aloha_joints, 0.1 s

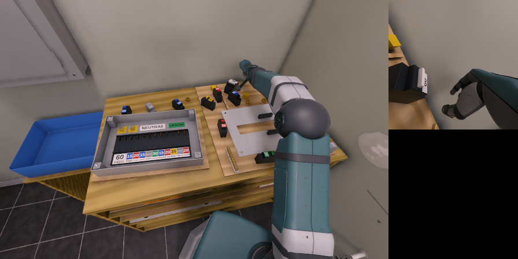R joints -24 47 68 -5 -29, 809 329 106, 64 -4 -77, 58 68 45, 17, tips 15 25 125, 16 69 125, 6 44 74. Torso joints 473. Base. Head 29 53. Camera 5 209 597, 53 29 -79, 48 -88 0
[-0.418, 0.826, 1.180, -0.080, -0.505, 0.17, 0.015, 0.025, 0.125, 0.016, 0.069, 0.125, 0.006, 0.044, 0.074, 0.473, 0.000, 0.000, 0.000, 0.502, 0.917]

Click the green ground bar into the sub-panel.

[-0.354, 0.963, 1.007, -0.094, -0.628, 0.17, 0.015, 0.024, 0.124, 0.016, 0.069, 0.125, 0.006, 0.043, 0.074, 0.473, 0.000, 0.000, -0.001, 0.501, 0.916]
